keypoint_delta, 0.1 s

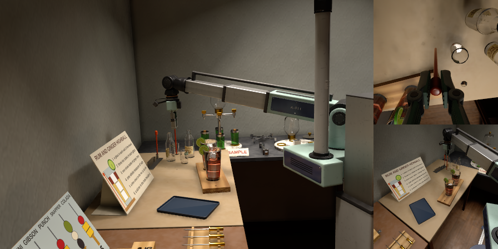R -87 389 1934, 2 100 -2, 20 2 98, 14. Base. Camera 614, -1 20 98, 100 6 0

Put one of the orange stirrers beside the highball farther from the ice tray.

R567503471500501506499501497 B500500500
